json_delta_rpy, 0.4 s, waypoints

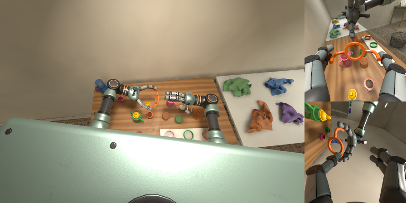R 423 -40 285, 0 100 0, -28 0 96, 72, tips 0 -45 145, 12 44 146, -12 44 146. L 432 46 236, -2 -95 -31, -98 9 -20, 112, tips 0 66 146, 12 -60 148, -12 -66 146. Base. Camera 113 7 874, 42 5 -91, 12 -99 0

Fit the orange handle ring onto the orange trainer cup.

{"right": {"position": {"x": 0.1, "y": 0.3, "z": 0.3}, "rotation": {"roll": 0.3, "pitch": 0.5, "yaw": 0.0}, "thumb": {"thumb_x": 0.0, "thumb_y": 0.2, "thumb_z": 0.0}, "index": {"index_x": 0.0, "index_y": 0.4, "index_z": 0.0}, "middle": {"middle_x": 0.0, "middle_y": 0.7, "middle_z": 0.0}}, "left": {"position": {"x": -9.1, "y": -13.5, "z": 52.8}, "rotation": {"roll": -17.8, "pitch": -9.0, "yaw": 1.0}, "grip": 0.77, "thumb": {"thumb_x": 0.0, "thumb_y": -4.1, "thumb_z": 1.3}, "index": {"index_x": 0.0, "index_y": -0.5, "index_z": 0.1}, "middle": {"middle_x": 0.0, "middle_y": 6.7, "middle_z": 1.4}}, "base": {"forward": -0.1, "left": -0.4, "turn_left": 0.0}}
